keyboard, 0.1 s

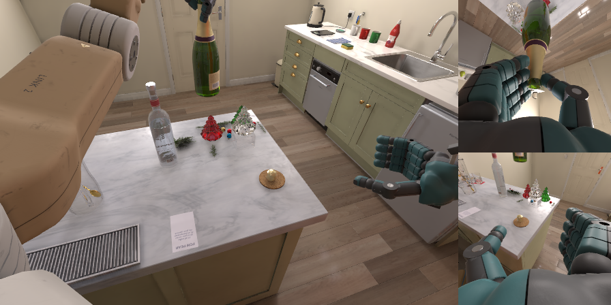R 409 449 454, -68 26 68, 69 -6 72, 124, tips 0 -76 180, 43 73 184, 14 73 184, -14 73 184, -43 73 184. L -78 100 764, 25 82 52, -90 0 43, 20, tips 0 26 179, 43 -20 183, 14 -20 183, -14 -20 183, -43 -20 183. Camera 655, 0 66 75, 100 0 0

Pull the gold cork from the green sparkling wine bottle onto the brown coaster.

L> a21 f6 w7 q2 x15
